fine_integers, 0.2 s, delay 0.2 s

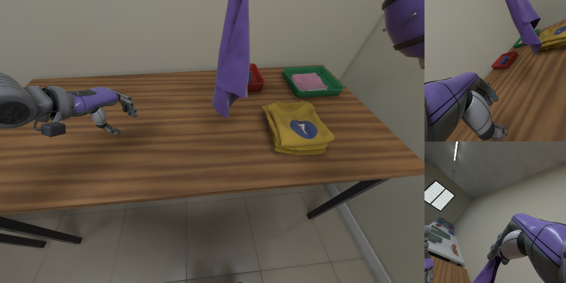R 561 -52 486, 19 76 -62, 15 60 79, 0, tips 8 54 121, 20 38 121, 2 58 130, -13 47 122. L 499 248 178, 20 -11 -97, -85 48 -23, 49, tips 15 -15 124, 21 -79 125, 4 -79 125, -13 -79 121. Base. Head 0 52. Camera 169 0 505, 62 0 -78, 0 -100 0
56054,-5159,48645,3336,27096,13176,0,770,5410,12100,1984,3843,12066,150,5780,13012,-1275,4652,12174,49918,24780,17768,-15200,25983,-2975,4929,1488,-1467,12415,2125,-7883,12514,379,-7908,12535,-1266,-7949,12138,0,0,0,-3,9022

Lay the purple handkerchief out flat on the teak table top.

56035,-5210,48660,3332,27090,13183,13,2133,8958,9727,1789,2294,11054,554,3335,11658,-1275,4653,12176,49908,24746,17782,-15200,25981,-2961,4912,1497,-1445,12415,2050,-7832,12515,383,-7868,12531,-1262,-7922,12142,-1646,5481,466,-20,9022
